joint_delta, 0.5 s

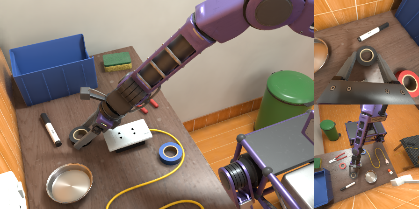R joints -67 65 -8 76 117 5 70, 365 664 735, 30 58 -76, 89 -46 -1, 60. Torso joints 69. Camera -247 686 1414, 66 -27 -70, -39 -92 -1

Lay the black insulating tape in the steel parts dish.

R503410525583474492494490
